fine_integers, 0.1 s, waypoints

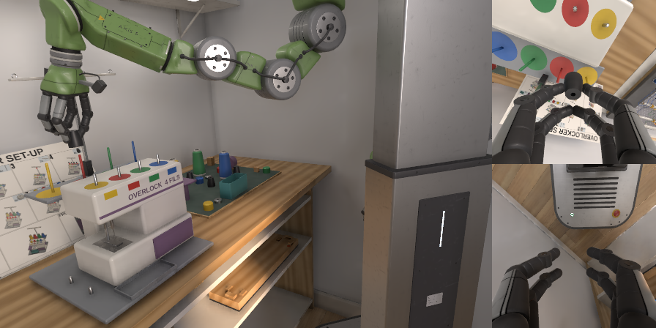R 228 -117 650, 0 0 -100, 0 100 0, 40, tips 18 -28 146, 18 28 147, -18 28 147, -18 -28 147. L 37 829 1130, 13 24 -96, -90 44 -1, 22, tips 19 18 147, 18 -20 147, -18 -7 142, -18 4 142. Base. Camera -758 586 1236, 94 -20 -27, -22 -97 -7
22845,-11738,64962,-16,31411,-6,3976,1842,-2816,14624,1842,2760,14656,-1842,2760,14656,-1842,-2761,14656,3741,82931,113025,-15366,24507,1987,2235,1878,1791,14670,1842,-2044,14671,-1842,-717,14239,-1842,435,14206,0,0,0

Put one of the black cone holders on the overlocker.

22899,-11757,64946,-12,31405,-11,3994,1842,-2816,14629,1842,2791,14663,-1842,2791,14663,-1842,-2791,14663,2519,88961,112496,-15349,24430,2278,804,1877,103,13973,1842,256,13771,-1842,83,13839,-1842,-444,13793,6,-5,0
